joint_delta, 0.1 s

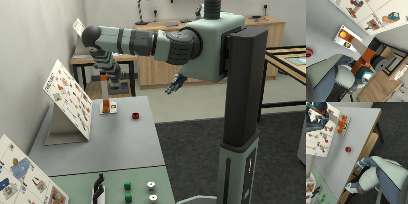R joints 105 39 14 143 -27 21 20, 275 -28 158, -14 98 -14, 50 -5 -86, 49, tips 13 9 104, 20 71 105, 5 71 105, -8 33 55. L joints 104 36 42 106 -4 14 98, 569 56 184, 65 -76 1, -3 -1 100, 33, tips 13 -15 104, 20 -60 106, 5 -60 105, -8 -37 47. Torso joints 821. Base. Camera -513 1085 710, 57 -71 -42, -79 -62 -3

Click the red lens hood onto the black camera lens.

R428476536486467528315501t500500500i500500500m500500500r500500500 L500500500501499500499485t502465488i498520494m500518492r500500500 B500500500
